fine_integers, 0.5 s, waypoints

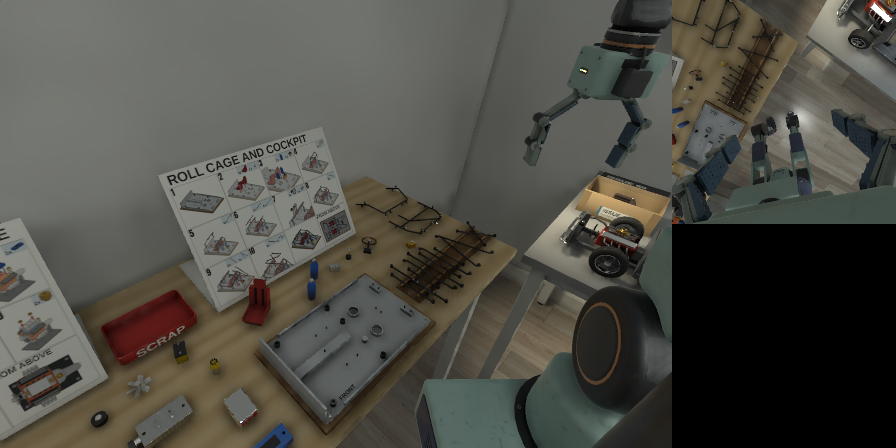R 409 -139 338, 0 0 -100, 0 -100 0, 138. Base. Camera -136 296 596, 81 -5 -59, -3 -100 4
40944,-13918,33784,31416,2,0,13800,0,0,0

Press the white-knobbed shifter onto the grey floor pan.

40944,-13918,33784,31416,2,0,13800,0,50,358
